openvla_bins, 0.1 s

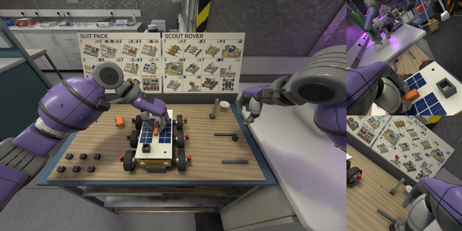R 230 3 413, 0 71 70, -2 -70 71, 19, tips 15 24 124, 16 71 125, 7 44 74, -10 40 66. L -61 42 453, 2 71 70, -100 2 1, 9, tips 15 -34 124, 23 -58 125, 6 -58 125, -10 -42 56. Base. Head 0 45. Camera 1322, 0 -71 -70

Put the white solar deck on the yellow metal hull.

128 128 128 128 128 128 50 128 128 128 128 128 128 128 128 128 128 128 128 128 129 129 127 128 129 0 128 128 128 128 128 128 128 128 128 128 128 128 128 128 128 128 128
